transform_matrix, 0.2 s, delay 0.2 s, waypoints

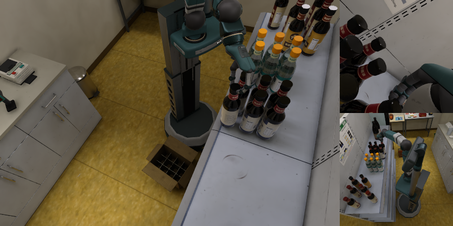R 598 -210 1514, 15 -35 -93, 99 0 16, 25, tips 16 28 124, 22 66 125, 5 70 125. Base. Camera 900 -599 2104, -49 21 -85, 53 84 -10
matrix: 0.053 0.988 0.147 0.598 0.938 0.001 -0.347 -0.210 -0.343 0.157 -0.926 1.514; gripper: 0.025; thumb: 0.016 0.028 0.124; index: 0.022 0.066 0.125; middle: 0.005 0.070 0.125
base: 0.000 0.000 0.000

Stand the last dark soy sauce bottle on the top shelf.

matrix: 0.049 0.987 0.156 0.600 0.939 0.007 -0.343 -0.204 -0.339 0.163 -0.926 1.516; gripper: 0.011; thumb: 0.018 0.057 0.113; index: 0.020 0.047 0.118; middle: 0.004 0.062 0.122
